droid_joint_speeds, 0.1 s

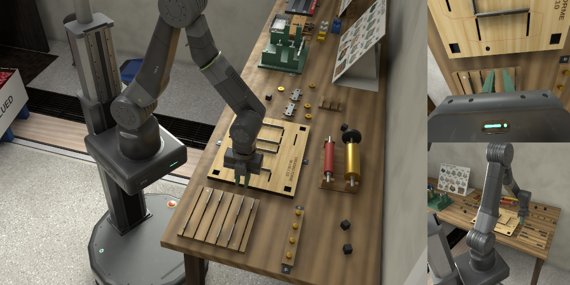R joints -26 33 104 1 42 -95, 449 119 52, 0 1 -100, 86 51 0, 17. Torso joints 474. Base. Camera 1048 -541 1039, -55 49 -68, 67 74 0

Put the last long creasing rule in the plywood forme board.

[0.36, 0.13, -0.24, 0.00, 0.11, -0.36, 0.85, 0.000, 0.000, 0.000, 0.00]
